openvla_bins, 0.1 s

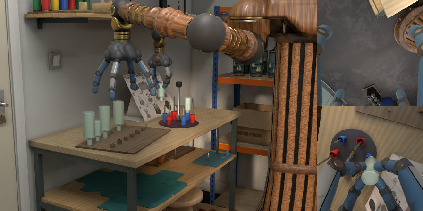R 16 -114 2327, 6 98 18, -60 -11 79, 30, tips 0 -24 178, 25 0 178, 0 25 179, -25 0 178. L -127 -55 1507, 0 98 18, 27 -18 95, 195, tips 0 110 179, 110 0 179, 0 -110 179, -110 0 179. Base. Camera 1357, 0 -98 -18

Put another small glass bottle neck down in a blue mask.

132 129 136 128 134 130 20 128 128 128 128 128 128 128 128 128 128 128 128 128 128 128 128 128 128 255 128 128 128 128 128 128 128 128 128 128 128 128 128 128 128
